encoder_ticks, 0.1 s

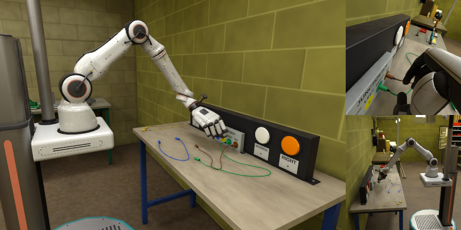R joints -4 43 100 -92 56 145, 724 -130 63, 37 -14 -92, 2 -99 16, 10, tips 24 45 154, 25 90 157, 9 62 105, -14 56 91, -30 54 82. Torso joints 526. Base. Camera 23 -972 452, 44 87 -24, 89 -45 1
2004,2540,3191,998,2687,3700,10,24,45,154,25,90,157,9,62,105,-14,56,91,-30,54,82,526,0,0,2048

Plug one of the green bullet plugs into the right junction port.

2004,2542,3187,1002,2689,3694,9,24,45,155,24,89,156,9,62,105,-14,57,94,-30,55,84,526,0,0,2048
